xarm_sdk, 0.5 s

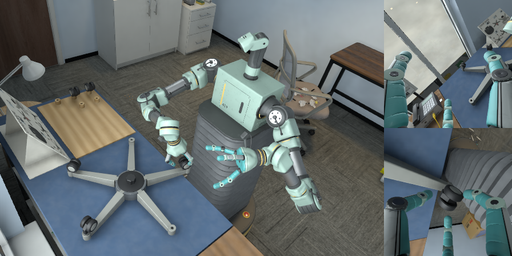R 388 -3 102, -34 8 -94, -91 23 35, 68, tips 0 -42 146, 36 21 147, -36 21 146. L 477 250 366, 88 -47 -8, -47 -88 -4, 142, tips 0 82 147, 71 -41 147, -71 -41 147. Base. Camera 1095 681 1172, -55 -51 -66, -75 65 12
right.set_servo_cartesian([388.0, -2.7, 101.8, 159.7, -0.2, -104.4])
right.set_gripper_position(406)
right.move_thumb(0.0, -41.9, 146.1)
right.move_index(36.4, 21.1, 146.9)
right.move_middle(-36.3, 21.1, 146.2)
left.set_servo_cartesian([477.3, 249.9, 366.2, -154.1, -85.1, -54.1])
left.set_gripper_position(850)
left.move_thumb(0.0, 82.0, 146.6)
left.move_index(71.1, -41.0, 146.5)
left.move_middle(-71.0, -41.0, 146.6)
base.move(0.0, 0.0, 0.0)

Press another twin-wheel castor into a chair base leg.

right.set_servo_cartesian([391.0, -3.3, 124.7, 159.6, -0.3, -104.4])
right.move_thumb(0.0, -42.1, 146.1)
right.move_index(36.2, 21.1, 147.0)
right.move_middle(-35.9, 21.0, 146.1)
left.set_servo_cartesian([476.9, 249.9, 366.3, -154.1, -85.1, -54.0])
left.move_middle(-71.1, -41.0, 146.5)
